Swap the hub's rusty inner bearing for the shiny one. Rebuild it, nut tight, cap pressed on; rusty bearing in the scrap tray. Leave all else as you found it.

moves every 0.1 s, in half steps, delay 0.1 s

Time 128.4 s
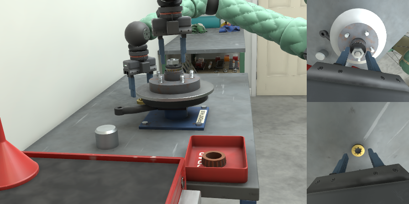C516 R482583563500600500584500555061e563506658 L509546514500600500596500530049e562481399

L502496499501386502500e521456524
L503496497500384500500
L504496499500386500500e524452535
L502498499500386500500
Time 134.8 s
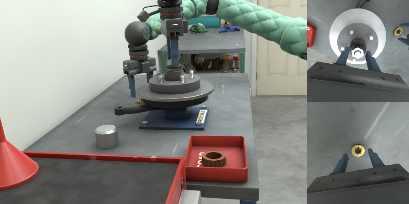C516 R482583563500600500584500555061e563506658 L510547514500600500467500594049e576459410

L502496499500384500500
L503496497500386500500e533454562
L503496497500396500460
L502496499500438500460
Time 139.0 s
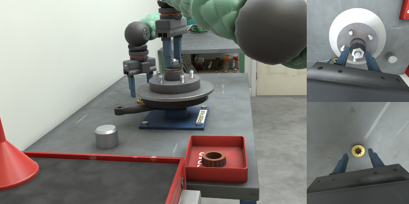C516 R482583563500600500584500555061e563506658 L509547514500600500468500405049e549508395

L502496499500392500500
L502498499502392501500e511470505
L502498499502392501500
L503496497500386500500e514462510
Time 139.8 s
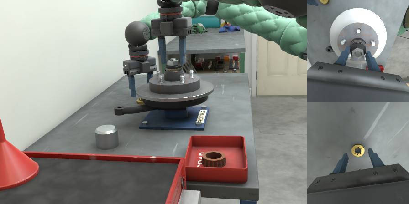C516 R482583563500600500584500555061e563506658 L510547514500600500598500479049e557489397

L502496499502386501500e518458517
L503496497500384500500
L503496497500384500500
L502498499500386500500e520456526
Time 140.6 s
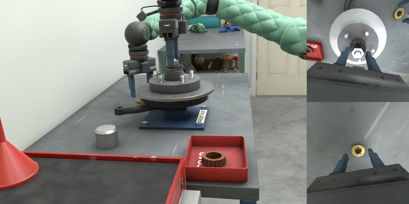C516 R482583563500600500584500555061e563506658 L509547514500600500503500600049e571466406

L502498499500386500500
L502496499500384500500
L502496499500386500500e531452556
L503496497502388501500
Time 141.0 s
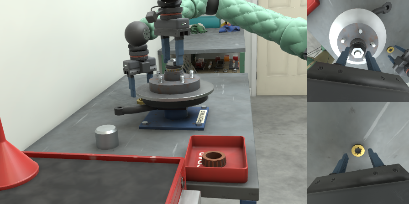C516 R482583563500600500584500555061e563506658 L510547514500600500425500566049e581453415

L502496499499410502460
L502498499500454500460
L501498498500488500460
L501498496500498500460
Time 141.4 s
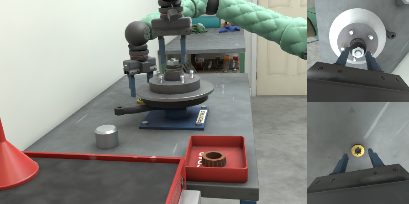C516 R482583564500600500584500555061e563506658 L510547514500600500402500519033e586447421

hold
hold
L503498497500524500500
L503498497500570500500
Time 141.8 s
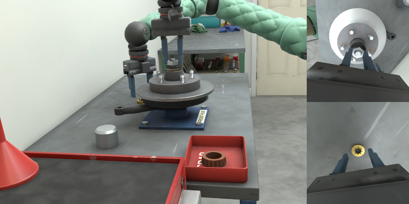C516 R482583563500600500584500555061e563506658 L510547514500600500402500520031e585448420

L503498497500604500500e443560456
L501498496500614500500
L501498498500614500500
L501498498500616500500e444570463
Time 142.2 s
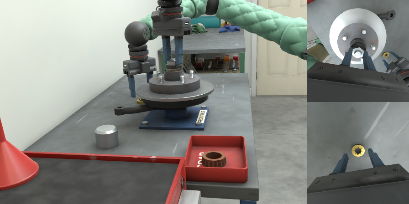C516 R482583563500600500584500555061e563506658 L510547514500600500443500582031e575460409

L501498498502614501500
L501498498502614501500e451568473
L501498498500618500500
L500498500500614500500
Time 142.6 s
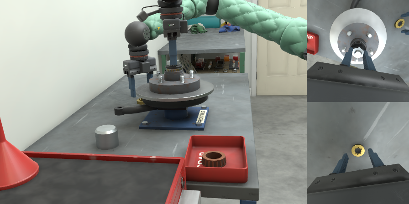C516 R482583563500600500584500555061e563506658 L510547514500600500526500597031e567472402

L500498500500616500500e456566485
L500498500500616500500
L502498501500616500500e461562490
L502498501502614501500
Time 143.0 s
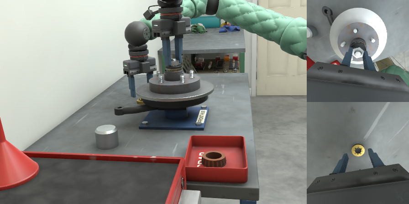C516 R482583563500600500584500555061e563506658 L510547513500600500591500542031e560484398

L502498501502614501500e466560495
L502498501500616500500
L502498501500616500500e469558500
L504498501500616500500
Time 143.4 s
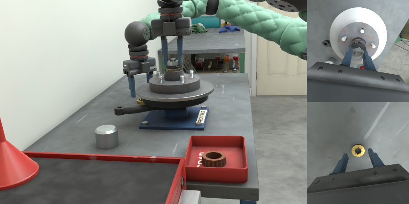C516 R482583563500600500584500555061e563506658 L509547513500600500591500458031e555495395

L504498501500616500500e472554503
L504498501500614500500
L504498501500610500500e474552506
L504498499500610500500
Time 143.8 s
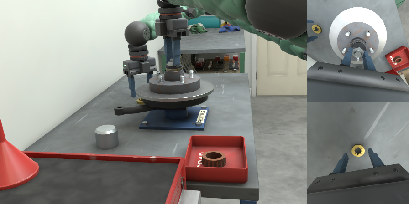C516 R482583563500600500584500555061e563506658 L509547514500600500527500404031e550505395

L504498499500610500500e480544507
L504498499500610500500
L504498499500598500518
L504498499500558500500
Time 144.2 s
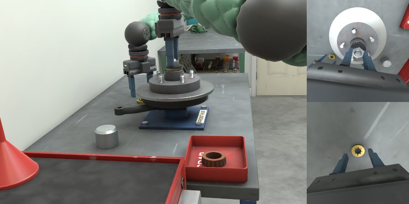C516 R482583563500600500584500555061e563506658 L509547514500600500447500415031e547513395

L505498497500518500500
hold
hold
hold
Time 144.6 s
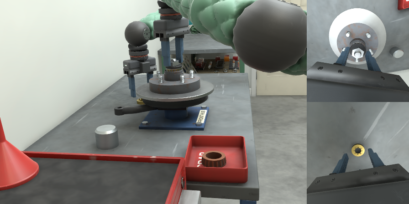C516 R482583563500600500584500555061e563506658 L510547514500600500434500425049e547514395

L502498499500454500500e502484507
L502496499500408500500
L502494499500390500500
L502498499500392500500e509472506
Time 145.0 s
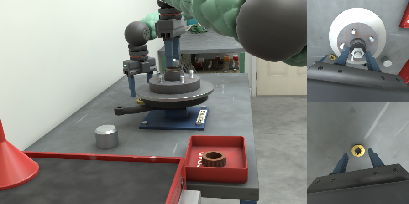C516 R482583563500600500584500555061e563506658 L510547514500600500484500401049e549508395

L502498499500392500500
L502496499500392500500
L502496499502388501500e511468507
L502496499501386502500
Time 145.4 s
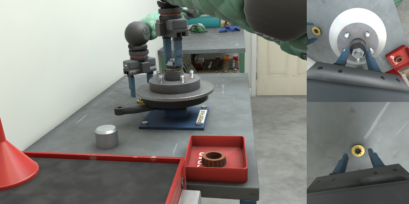C516 R482583563500600500584500555061e563506658 L509547514500600500562500422049e553500395

L503496497500388500500e513462512
L502498499500384500500
L502496499500386500500e515462514
L502496499502384501500
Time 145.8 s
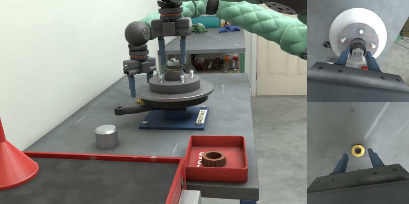C516 R482583563500600500584500555061e563506658 L510547514500600500600500497049e557489397

L502496499502384501500e518458517
L503498497500388500500
L502496499500386500500e520456526
L502496499500384500500
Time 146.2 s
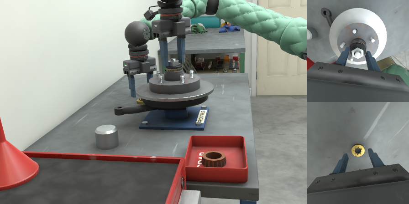C516 R482583563500600500584500555061e563506658 L510547514500600500567500575049e564478400

L502496499500386500500
L502496499500386500500e524450535
L503496497500388500500
L502496499499388502500
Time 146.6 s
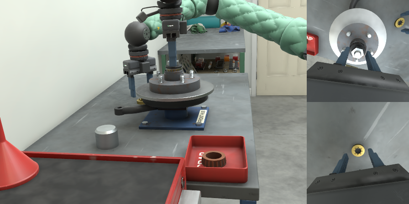C516 R482583563500600500584500555061e563506658 L510547514500600500486500599049e571466405

L502498499499384502500e529452549
L502496499500384500500
L502496499500384500500e532450558
L502496499500388500460
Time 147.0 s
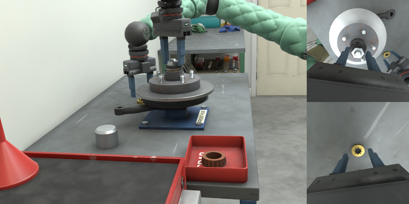C516 R482583563500600500584500555061e563506658 L510547514500600500415500553049e581453415

L502496499500420500460
L501496496500466500460
L502498494500494500490
L502498494500502500490
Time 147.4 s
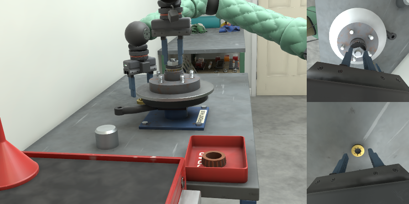C516 R482583563500600500584500555061e563506658 L510547514500600500402500519031e585448420

L501498496500536500490
L501498496500580500490
L501498496500606500500e445560457
L501498496500614500500
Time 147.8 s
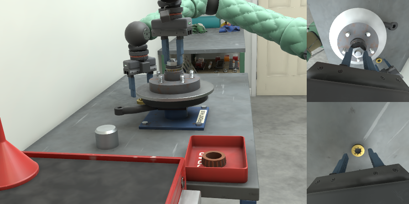C516 R482583563500600500584500555061e563506658 L510547514500600500422500563031e579455413

L501498496500614500500
L501498498502614501500e446570463
L501498498502612501500
L501498498502614501500
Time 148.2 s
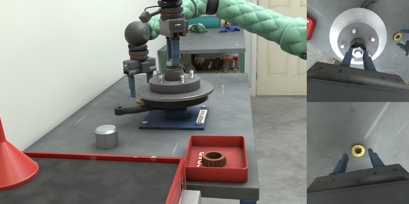C516 R482583563500600500584500555061e563506658 L510547514500600500495500600031e570467405

L499498498502616501500e454568478
L500498500502616501500
L500498500501614502500
L500498500502612501500e460564487
